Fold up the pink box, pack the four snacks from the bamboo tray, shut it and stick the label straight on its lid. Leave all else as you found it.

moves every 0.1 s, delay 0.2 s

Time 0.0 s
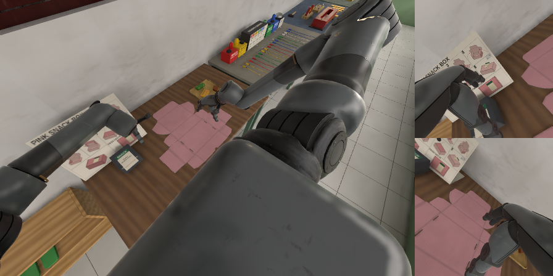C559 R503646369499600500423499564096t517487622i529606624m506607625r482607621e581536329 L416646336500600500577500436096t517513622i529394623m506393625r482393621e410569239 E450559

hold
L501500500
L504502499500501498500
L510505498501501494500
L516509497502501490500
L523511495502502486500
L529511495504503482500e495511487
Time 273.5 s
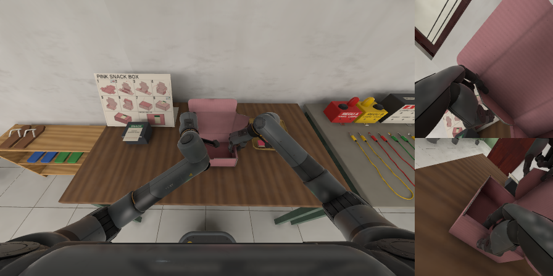C551 R538650346499600503400498504000t516539624i525559623m506545560r486543556e599607267 L485617356478582553514556418020t517479623i526429625m506456575r487460567e434620260 E500552

L502501504500496500500e501496510
L495502503499510501500e477498496
L491503501499517501500t501501500e466498488
L492503500499519501500i500501500
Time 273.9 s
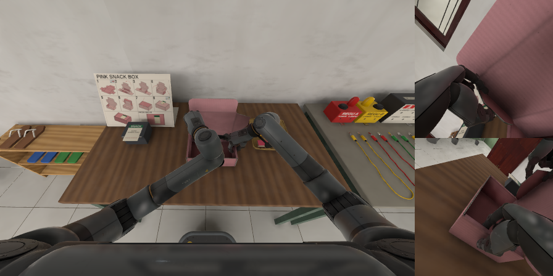C551 R538650346498600503400498504000t516539624i525559623m506545560r486543556e598607266 L486616356472582550524556421019t518478624i526428625m506456575r487460567e434619263 E500552

L493502501499519501500
L493502502499519501500t500500499
L492502502499519501500t499500500
L493502503498519501500
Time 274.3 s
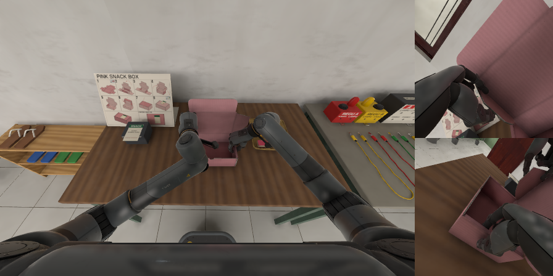C551 R538650346498600503400498504000t516539624i525559623m506545560r486543556e598607267 L484616356485582555501556417020t518479624i526429625m506456575r487460567e420617258 E500552

L493502504497518502500
L494501504497518502500e467477499
L493501505497518502500t501499500
L493502506497518502500
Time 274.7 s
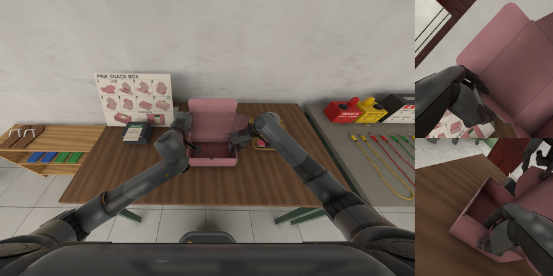C551 R538650346498600503400498504000t516539624i525559623m506545560r486543556e598607267 L481616355498583555476553419020t516479624i526429625m506456575r487460567e406609255 E500552

L494501506497518503500
L495501506496519503500
L495502506496519503500
L495502507497518503500
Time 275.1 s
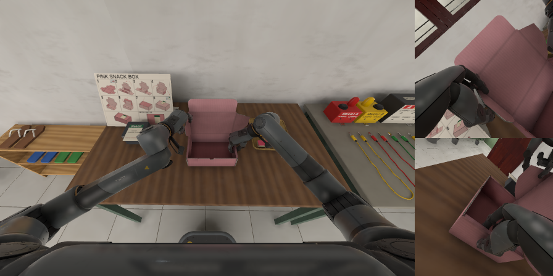C551 R538650346498600503400498504000t516539624i525559623m506545560r486543556e598607267 L479616356509586551453549427020t517479624i526429625m506456575r487460567e394596257 E500552

L495502507497518503500
L495501507497518504500
L496501507497519504500
L496499507497518504500
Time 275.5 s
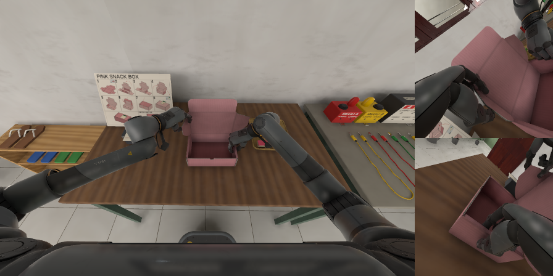C551 R538650346498600503400498504000t516539624i525559623m506545560r486543556e598607267 L477616357517588545434544439019t517478624i526429625m506456575r487460567e387582261 E500552

L493489503498514503500
L492479498498510502500
L489481493497507502500
L485488491496505502500e501455494
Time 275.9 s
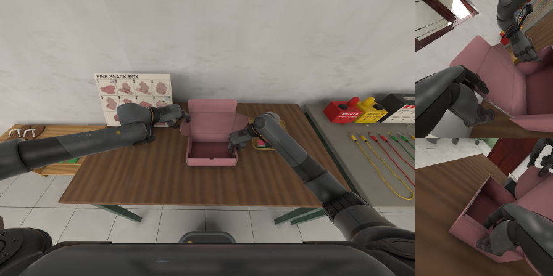C551 R538650346498600503400498504000t516539624i525559623m506545560r486543556e598607266 L475614358522590538418538457019t517478624i526429625m506456575r487460567e384558269 E500552

L484493489495504502500e498476488
L479500484493505502500e494491482
L470510478490506503500
L463516475488506503500
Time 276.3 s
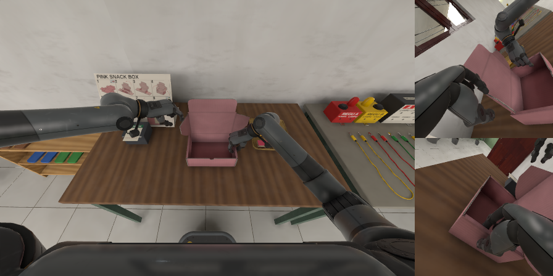C551 R538650346498600503400498504000t516539624i525559623m506545560r486543556e598607267 L469607353523592533414535462019t517478624i526429625m506456575r487460567e384539266 E500552

L461518473487507503500
L466516477488506503500
L472514482490505503500
L482510489493503502500
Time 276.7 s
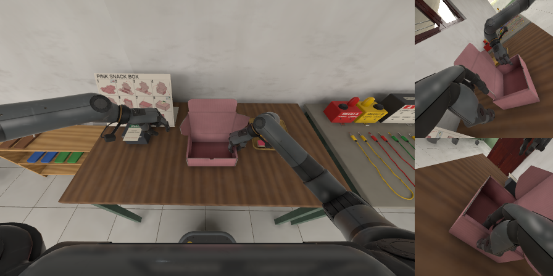C551 R538650346498600503400498504000t516539624i525559623m506545560r486543556e598607267 L452612339521597515409525466019t517478624i526429625m506456575r487460567e380538255 E500552

hold
L499503502
hold
R501502503500500500500i499491497m500500502
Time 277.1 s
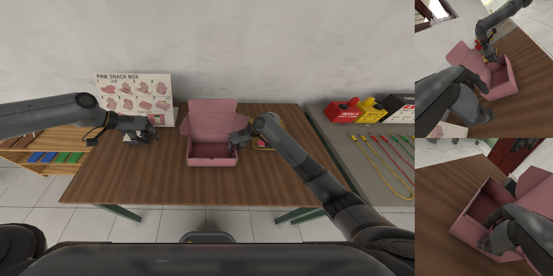C551 R538650346498600503400498504000t516539624i525559623m506545560r486543556e598607267 L446615334520598508408521467019t517478624i526429625m506456575r487460567e380537253 E500552

R501504502499500500500t501508498i500496499
R500508500498500500500t500499500i500499500m500500499
R500505498t500498500i500500499
R500500498498500500500t500498500i500501500
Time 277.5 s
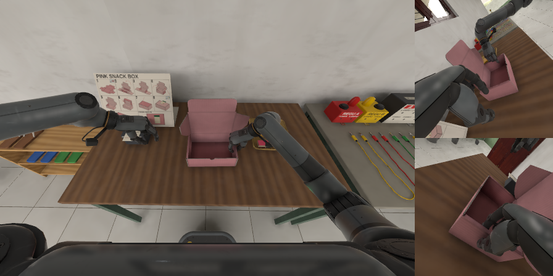C552 R538649345498600503400498504000t516539624i525560624m506546561r486543556e599607265 L446615333520598507408521467019t517478624i526429625m506456575r487460567e380537252 E500552

R500491499t500499500i500502500
R500482500t500496499i500504500m500500502r500500501
R500475500t501487500i501511501m500498506r500499505
R500472500t501482500i502516501m500498508r500497506
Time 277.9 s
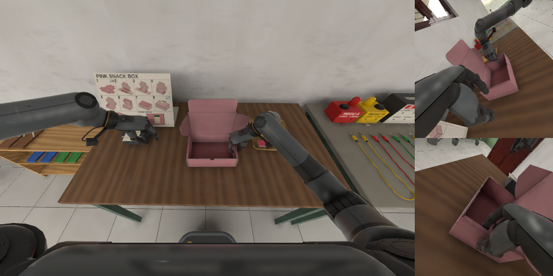C552 R538648344499600500400499504001t516536624i525561624m506545560r486543556e599606265 L446615333519598507408521467019t517478624i526429625m506456575r487460567e380537251 E500552

R505472498500503500500t501480500i502519501m500500506r500498507
R514476493500508500500t500481500i502519501m500500506r500499505
R524483487499513500500t500485500i502514500m500500506
R532490482499517499500i501506500m500500505r500500502
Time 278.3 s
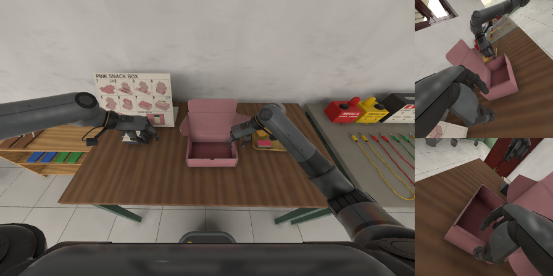C552 R539637344499600501400498506026t517519624i526578625m506544568r487540563e601604266 L446615333520598507408521467019t517478624i526429625m506456575r487460567e380537251 E500552

R534495483499518499500i500500499
R533497487500518499500i500497500 L500500500
R530500497500519500500i500498500
R526504510499519500500
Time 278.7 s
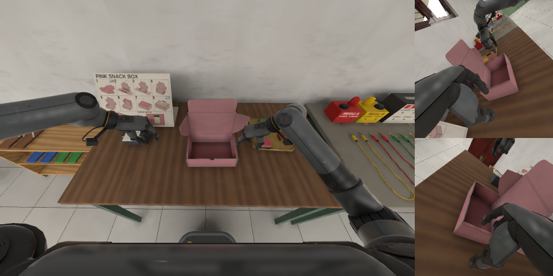C552 R551632338499600500404499529046t517504624i528590625m506544574r487540566e609603254 L446615333519598507408521467019t517478624i526429625m506456575r487460567e379537252 E500552

R523507522499518499500
R521509530500519499500
R520509533500519499500
R520509534500519499500
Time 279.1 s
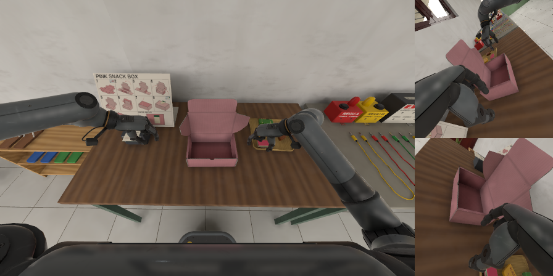C552 R563633341500600499416500554046t517504624i527588625m506544574r487540566e611603248 L446615333519598507408521467019t517478624i526429625m506456575r487460567e380537252 E500552

R520509534500519499500e489505516
R520509534500519500500
R520509534500519499500
R520509534500519499500
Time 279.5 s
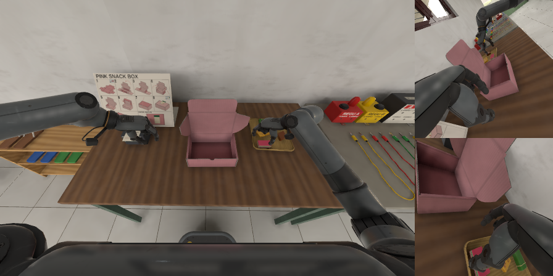C552 R573637357500600498437501578046t517504624i527588625m506544574r487540566e607605256 L446615333519598507408521467019t517478624i526429625m506456575r487460567e380537252 E500552

R520510534501519499500
R520510534501519499500
R519508532500517499500
R517507529500516499500
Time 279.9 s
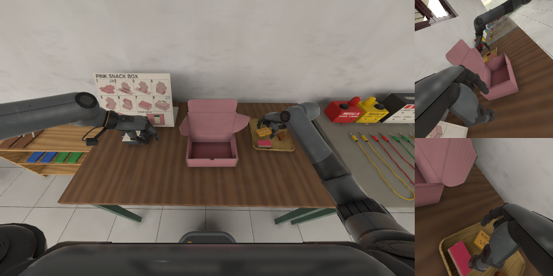C552 R580640370500600498458502591046t517504624i527588625m506544574r487540566e603605262 L446615333519598507408521467019t517478624i526429625m506456575r487460567e380537252 E500552

R512505520501511499500
R504503509501505499500
hold
hold
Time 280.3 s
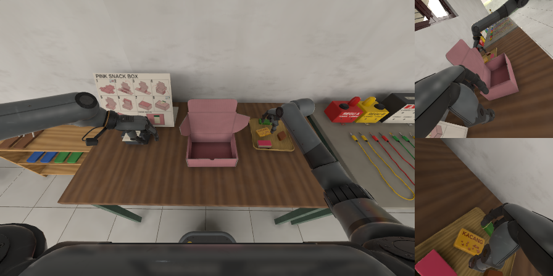C552 R587643381500600497479502598046t517504624i527588625m506544574r487540566e598603270 L446615333519598507408521467019t517478624i526429625m506456575r487460567e380537251 E500552

R500501500
R499511501501498500500
R498520502502496500500
R498524501502496500500
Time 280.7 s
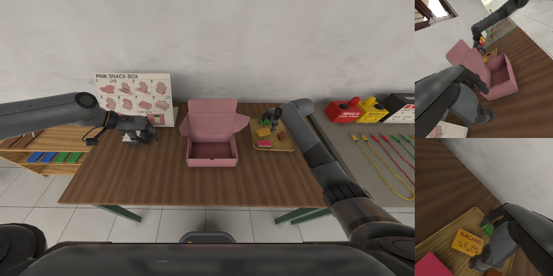C552 R588644382500600498480502598046t517504624i527588625m506544574r487540566e598604271 L446615333519598507408521467019t517478624i526429625m506456575r487460567e380537252 E500552

R499523500
R500522500
R500518500
R500511500
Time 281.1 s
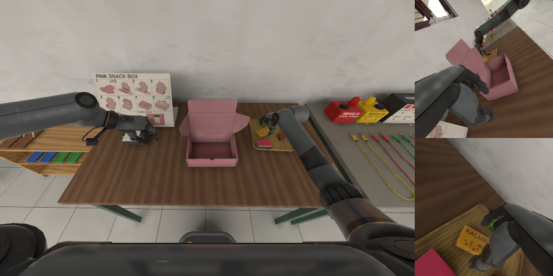C552 R587654383500600500476500597046t517504624i527588625m506544574r487540566e596605270 L446615333519598507408521467019t517478624i526429625m506456575r487460567e380537252 E500552

hold
hold
hold
Rt500503500i500495500
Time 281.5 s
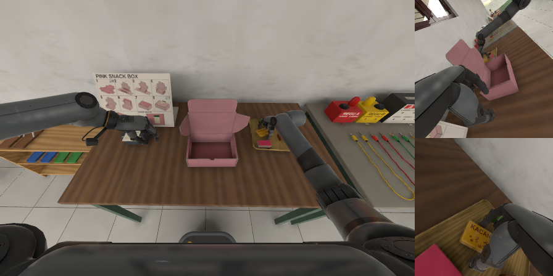C552 R587658383500600500476500597046t517504624i527588625m506544574r487540566e595606270 L446615333519598507408521467019t517478624i526429625m506456575r487460567e380537252 E500552

hold
Rt500503500i500495500
Rt500503500i500495500
Ri500495500
Rt500502500i500495500
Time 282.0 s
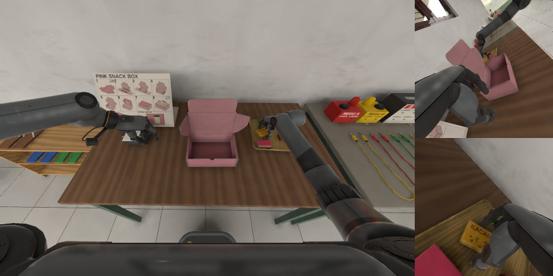C552 R587658383500600500476500597041t517506624i527584625m506544574r487540566e595606270 L446615333519598507408521467019t517478624i526429625m506456575r487460567e380537252 E500552

Rt500502500i500495500
Rt500502500i500495500
Rt500503500i500495500
Rt500503500i500495500
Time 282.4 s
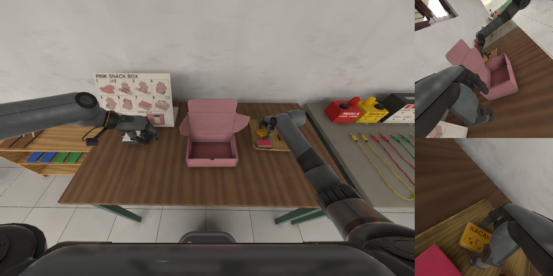C552 R587658383500600500476500597035t517509624i526577625m506544574r487540566e595606270 L446615333519598507408521467019t517478624i526429625m506456575r487460567e380537252 E500552

Rt500499500i500499500
Rt500504500i500496499r500500499
Rt500507500i499494499m500500497r500500497
hold
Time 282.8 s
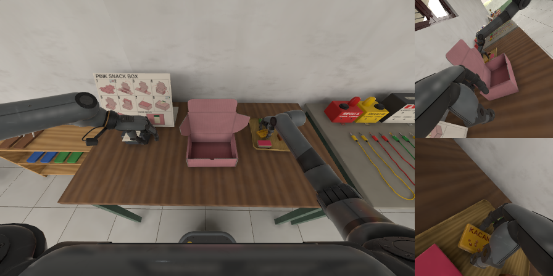C552 R587658383500600500476500597032t517510624i526573625m506544574r487540566e595606270 L446615333519598507408521467019t517478624i526429625m506456575r487460567e380537252 E500552

Rt501508499i500493499m500500497r500500497
Rm500500497r500500497
Rm500500497r500500497
Rm500500497r500500497
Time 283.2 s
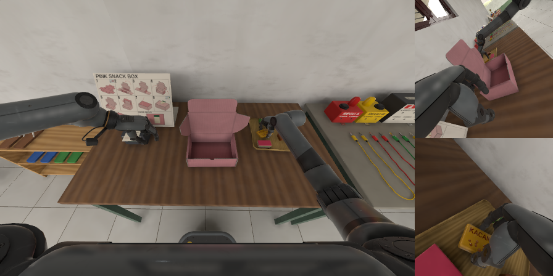C552 R587658383500600500476500597031t516512624i526573625m506544571r487540563e595606270 L446615333519598507408521467019t517478624i526429625m506456575r487460567e380537252 E500552

hold
R500494500m500500497r500501498
R499483500
R495475493
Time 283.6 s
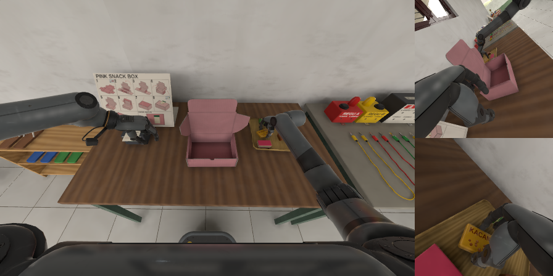C552 R587658383500600500476500597031t516512623i526573625m506544568r487540559e595606270 L446615333519598507408521467019t517478624i526429625m506456575r487460567e380537252 E500552

R489474480500502500500
R482476468500503500500
R477480460500504500500
R474483456499505501500
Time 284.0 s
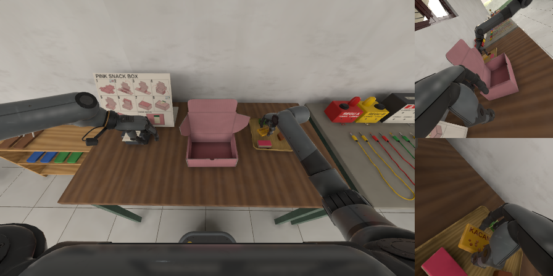C552 R583647375500600501479499598031t516512623i526573625m506544566r487541558e599608263 L446615333519598507408521467019t517478624i526429625m506456575r487460567e380537251 E500552

R474484455499505501500
R474484456499505500500
R474484456499505500500
R473483455500505500500
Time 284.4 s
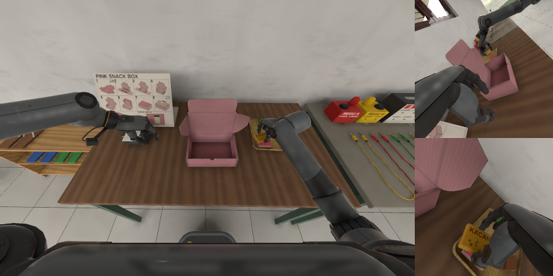C552 R574640359500600501485499599031t516512623i526573625m506544566r487541558e599612252 L446615333520598507408521467019t517478624i526429625m506456575r487460567e380537252 E500552

R473484455500504500500
R468486462499504500500
R459490475499505500500
R451495488499506500500
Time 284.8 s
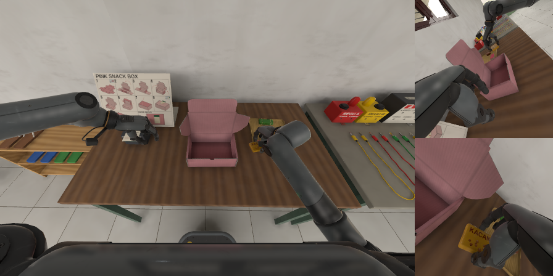C552 R560633339500600501493499600031t516512623i526573625m506544566r487541558e597616237 L446615333519598507408521467019t517478624i526429625m506456575r487460567e380537252 E500552

R448499499499505500500
R446500505499505500500
R447500507500505501500
R447500506500504501500
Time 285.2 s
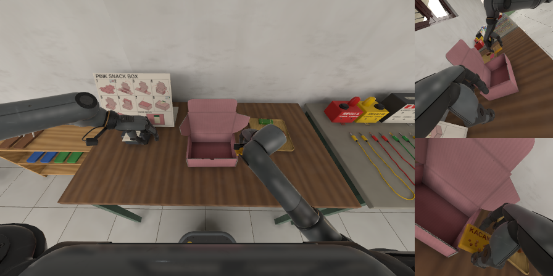C552 R542631336500600500500500600031t516512623i526573625m506544566r487541558e590620241 L446615333519598507408521467019t517478624i526429625m506456575r487460567e380537252 E500552

R447500506500504500500
R447500506500505500500
R446500506500505501500e470495529
R453508508500504500500e485489533
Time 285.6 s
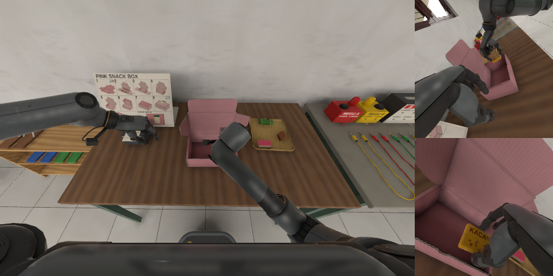C552 R516631339500600500508500600031t516512623i526573625m506544566r487541558e571622256 L446615333519598507408521467019t517478624i526429625m506456575r487460567e380537252 E500552

R466521512500503500500e496488528
R481532513e499494514
R493538512e501499502
R500539508
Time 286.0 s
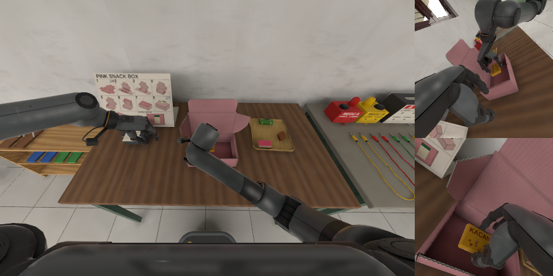C552 R501637343501600500513500599031t517512623i526573625m506544566r487541558e567619266 L446615333519598507408521467019t517478624i526429625m506456575r487460567e380537252 E500552

R502537503
R501532501t502507500i499492499r500501499
R501524500
R501514500
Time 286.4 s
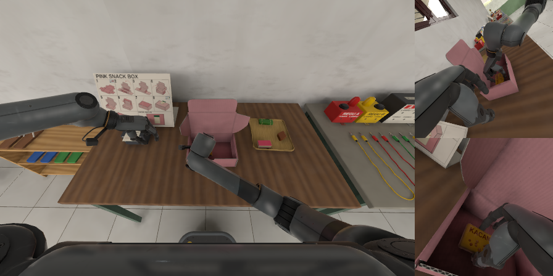C552 R500653345500600500513500599031t517512623i526573625m506544566r487541558e567619265 L446615333519598507408521467019t517478624i526429625m506456575r487460567e380537252 E500552

R501506500
hold
hold
R500497499t501504500i500496499
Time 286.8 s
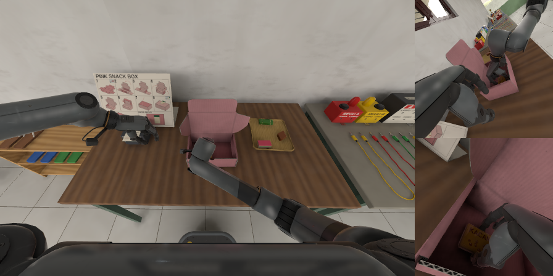C552 R500658346500600500513500599031t517511624i526572625m506544566r487542557e567620264 L446615333519598507408521467019t517478624i526429625m506456575r487460567e380537252 E500552

R500492500t500499500i500499500
R500480500i500501500
R500468499t500499500i500502500e500497507
R500460496500501500500t500498500i500502500e500496508
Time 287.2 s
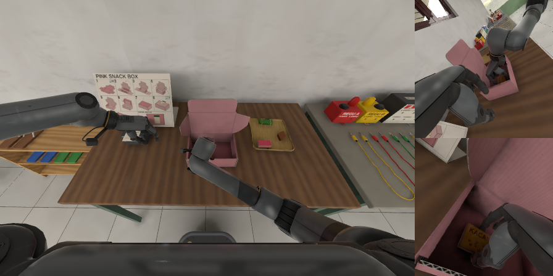C552 R500656346500600500513500599033t517510624i526573625m506544566r487542557e567620264 L446615333519598507408521467019t517478624i526429625m506456575r487460567e380537252 E500552

R502457492t500497500i500503500
R511459489t500494500i501511500m500500503r500499503
R523466488t500497500i501510500m500500506r500499505
R538480491t499500500i501506500m500500506r500499505
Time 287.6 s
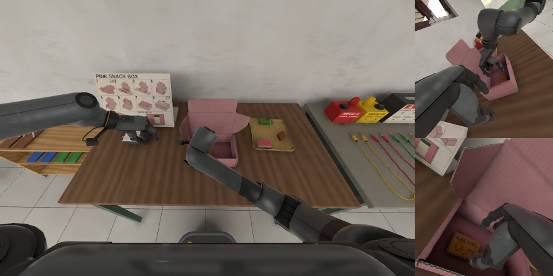C552 R502637342500600500514500599039t517506624i526579625m506544566r487542558e568618266 L446615333520598507408521467019t517478624i526429625m506456575r487460567e380537252 E500552

R548493495t500503500m500500505r500499505
R552499498500501500500m500500504r500499504e534499481
R552499499e534497480
R551500499r500500502e532496479
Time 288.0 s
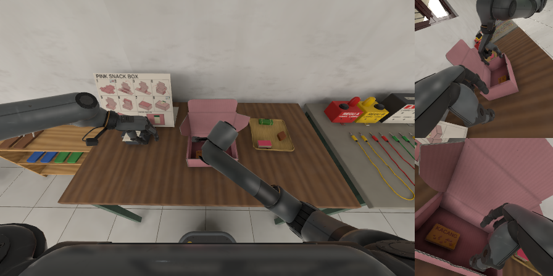C552 R520632340500600500514500599041t517507624i527585625m506544574r487540565e579619259 L446615333520598507408521467019t517478624i526429625m506456575r487460567e380537252 E500552

R551500499
R551500500500501499500
R551502503
R548506511
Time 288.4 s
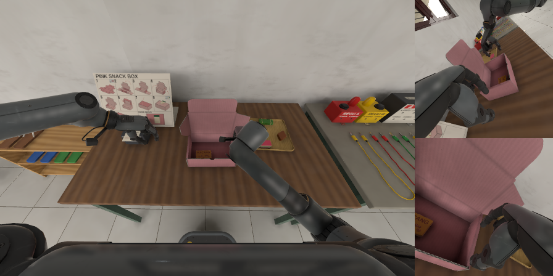C552 R542631340500600501515499599040t517508624i527585625m506544575r487540567e593617250 L446615333520598507408521467019t517478624i526429625m506456575r487460567e380537252 E500552

R545510519500501500500
R543513525
R542514528500501500500
R541513528
